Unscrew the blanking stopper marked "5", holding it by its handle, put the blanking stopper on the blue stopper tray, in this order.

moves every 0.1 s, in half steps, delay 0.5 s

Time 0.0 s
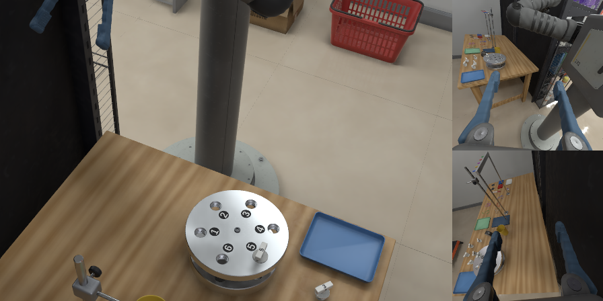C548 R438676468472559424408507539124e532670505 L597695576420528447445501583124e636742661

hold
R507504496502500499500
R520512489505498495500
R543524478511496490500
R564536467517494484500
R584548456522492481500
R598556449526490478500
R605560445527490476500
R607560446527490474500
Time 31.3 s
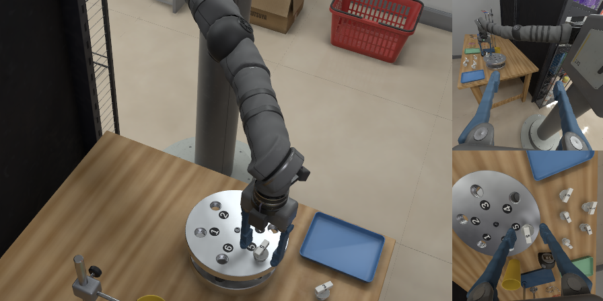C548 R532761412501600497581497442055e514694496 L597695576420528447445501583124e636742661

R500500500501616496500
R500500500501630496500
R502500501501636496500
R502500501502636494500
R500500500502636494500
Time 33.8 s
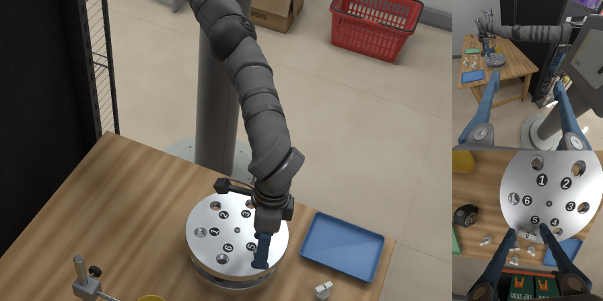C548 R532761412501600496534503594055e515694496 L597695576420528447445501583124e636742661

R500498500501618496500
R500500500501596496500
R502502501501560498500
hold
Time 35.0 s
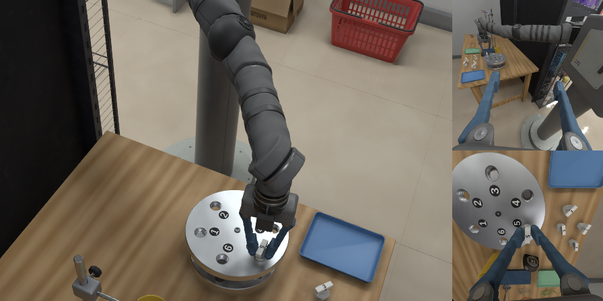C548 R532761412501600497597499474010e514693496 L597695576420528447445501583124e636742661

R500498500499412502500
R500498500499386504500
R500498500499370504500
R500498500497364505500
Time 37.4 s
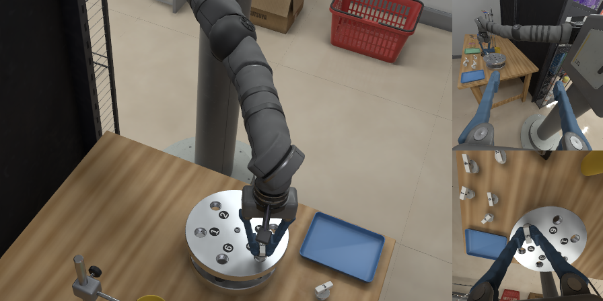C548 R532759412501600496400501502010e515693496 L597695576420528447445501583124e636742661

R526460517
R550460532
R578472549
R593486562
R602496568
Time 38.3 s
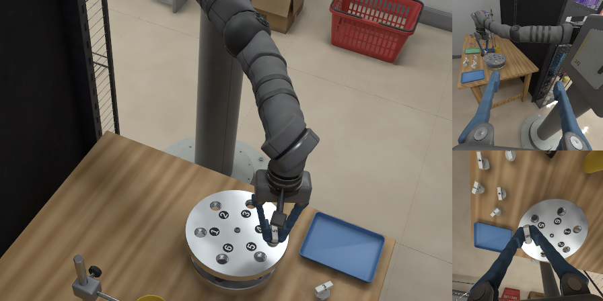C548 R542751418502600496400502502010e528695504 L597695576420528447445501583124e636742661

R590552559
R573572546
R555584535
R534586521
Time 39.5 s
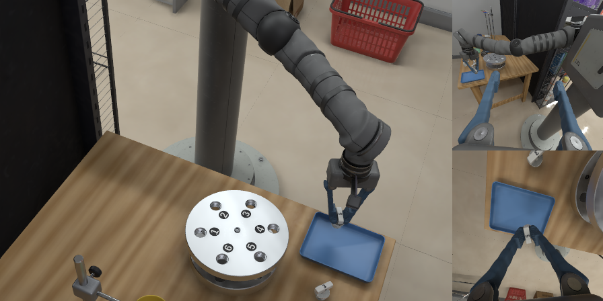C548 R579776442501600497400501502010e541706519 L597695576420528447445501583124e636742661

hold
hold
hold
R499502502502500501515
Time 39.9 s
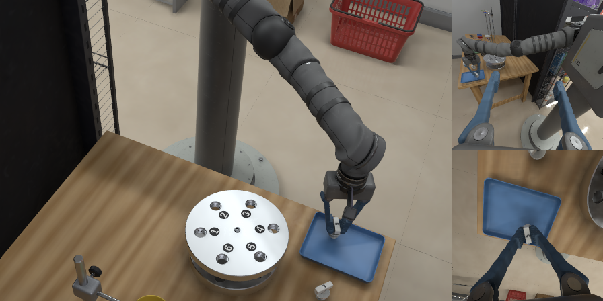C548 R579784442501600497400501502010e539708517 L597695576420528447445501583124e636742661

R499500502502500501530
hold
hold
hold
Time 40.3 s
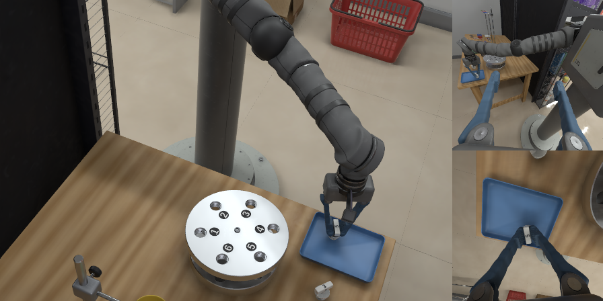C548 R579784442501600496400501502010e539708517 L597695576420528447445501583124e636742661

R500496500
R500484500
R500474500
R500476500e504506507
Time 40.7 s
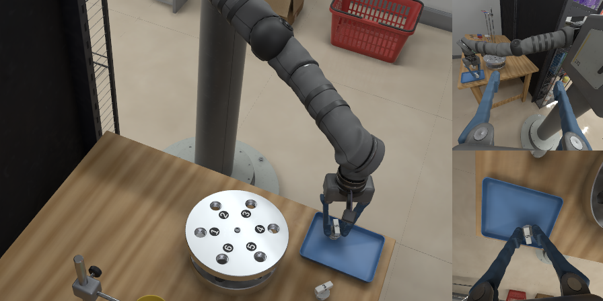C548 R579784442501600497400501502040e538707516 L597695576420528447445501583124e636742661

R500486500e494514500
Re486518496
Re484518492
Re480518491
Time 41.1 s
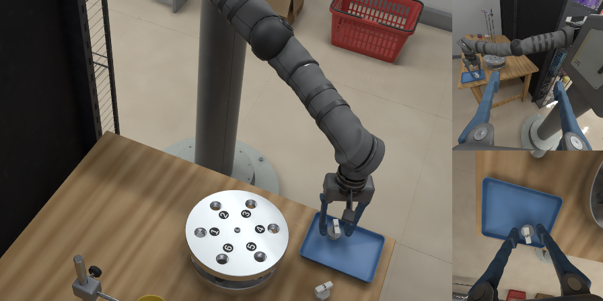C548 R579783442501600497400501502040e539707517 L597695576420528447445501583124e636742661

Re474522487
Re467526483
R500492500498500499540e462536486
R498464499493500496540
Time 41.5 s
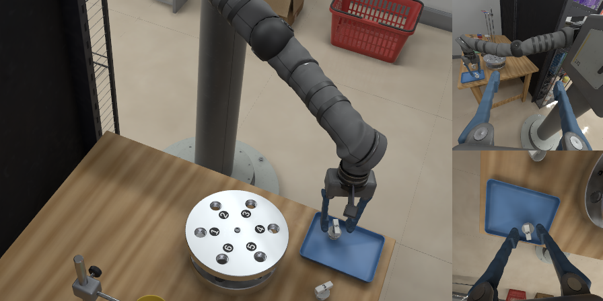C548 R579780442501600497400501502040e538709517 L597695576420528447445501583124e636742661

R497436505488498491540
R501420519481496485540
R494416523476498479540
R482424530473500478540e483592566
R473428538471500478527e469592564
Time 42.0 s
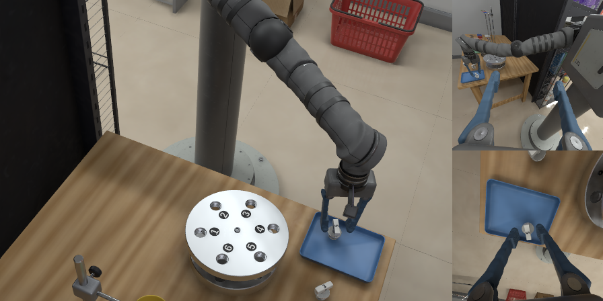C548 R579779441501600496400501503040e536712517 L597695576420528447445501583124e636742661

R472436542473500478500e466582557
R473446540476498481500
R479460532481498485500
R484472523488500491500
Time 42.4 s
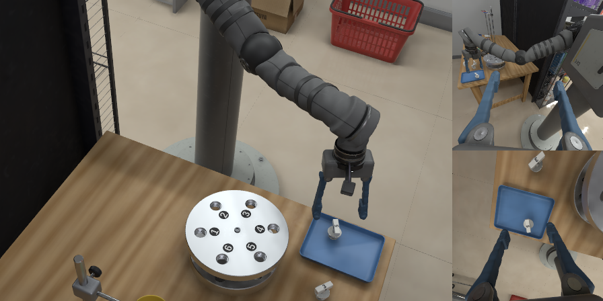C548 R578766444510598483401511501110e533729527 L597695576420528447445501583124e636742661

R489484512493500494500
R495492505
hold
hold
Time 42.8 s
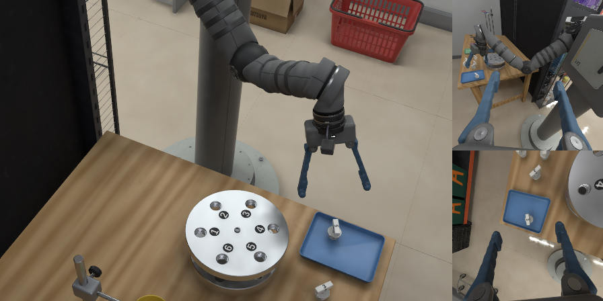C548 R573755450523592467403523498124e528741536 L597695576420528447445501583124e636742661

hold
hold
hold
hold
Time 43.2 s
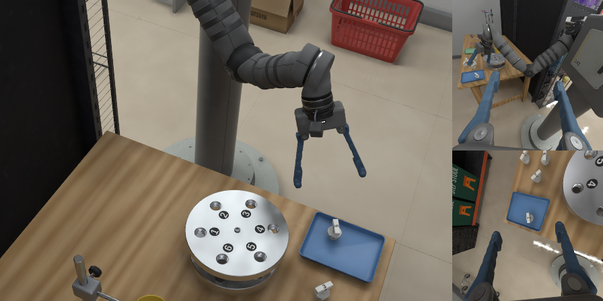C548 R571752453526589463404527496124e527743539 L597695576420528447445501583124e636742661

hold
hold
hold
hold
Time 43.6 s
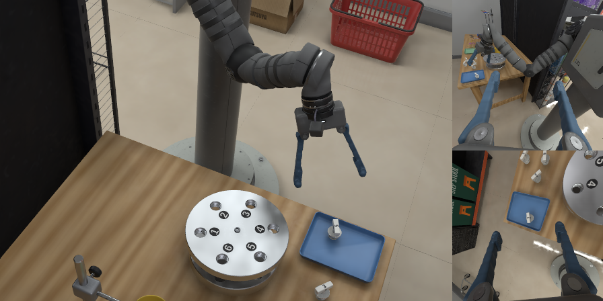C548 R571752453526589463404527496124e527743538 L597695576420528447445501583124e636742661

hold
hold
hold
hold
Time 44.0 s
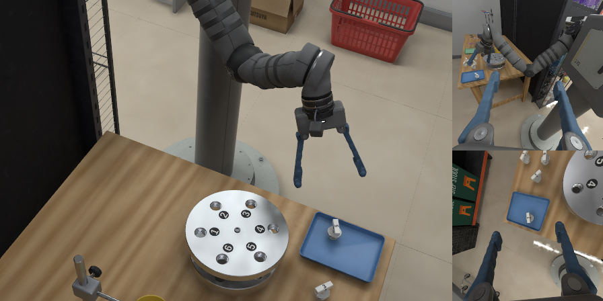C548 R571752453526589463404527496124e527743538 L597695576420528447445501583124e636742661

done
